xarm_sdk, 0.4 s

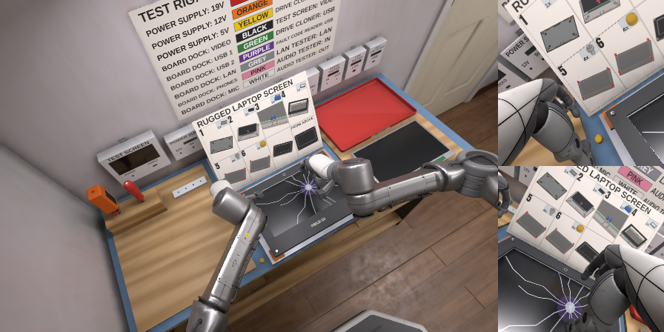R 674 -2 907, 7 11 -99, 100 -4 6, 46, tips 12 8 133, 16 94 134, 7 47 80, -11 43 71. L 762 249 866, 1 -1 -100, -100 -1 -1, 25, tips 15 -22 122, 17 -79 124, 7 -48 76, -10 -43 69. Base. Camera 335 300 1726, 51 -17 -85, -46 -88 -10
right.set_servo_cartesian([673.6, -2.3, 907.0, 176.3, -6.3, 88.0])
right.set_gripper_position(375)
right.move_thumb(11.8, 8.3, 133.0)
right.move_index(16.1, 93.6, 134.2)
right.move_middle(7.0, 47.0, 80.0)
right.move_ring(-10.7, 43.4, 71.1)
left.set_servo_cartesian([761.6, 249.4, 866.4, -179.5, -0.7, -89.3])
left.set_gripper_position(205)
left.move_thumb(15.1, -22.5, 122.4)
left.move_index(17.0, -79.5, 123.6)
left.move_middle(7.2, -47.9, 75.6)
left.move_ring(-10.5, -43.4, 68.7)
base.move(0.0, 0.0, 0.0)

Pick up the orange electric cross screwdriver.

right.set_servo_cartesian([672.0, 5.6, 933.0, 173.0, -15.5, 88.5])
right.set_gripper_position(380)
right.move_thumb(11.8, 7.9, 132.4)
right.move_index(16.1, 93.3, 134.2)
right.move_middle(7.1, 47.1, 79.6)
right.move_ring(-10.7, 43.5, 70.8)
left.set_servo_cartesian([771.1, 294.8, 911.9, -173.4, -8.1, -79.8])
left.set_gripper_position(350)
left.move_thumb(12.4, -10.8, 129.8)
left.move_index(16.6, -91.6, 132.1)
left.move_middle(6.2, -47.5, 79.1)
left.move_ring(-10.6, -43.5, 71.0)
